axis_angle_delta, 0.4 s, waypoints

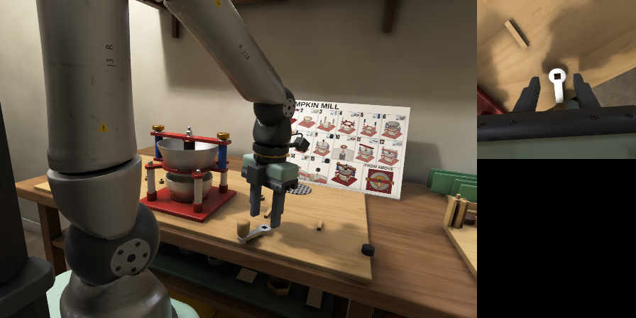R 295 -136 861, 0 1 -100, -45 -89 -1, 48. Base. Camera -199 -274 1117, 89 37 -26, 39 -92 5

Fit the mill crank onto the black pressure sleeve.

position: 0.0 -0.1 -2.3; rotation: -0.89 0.17 -0.42 0.7
base: 0.0 0.0 0.0
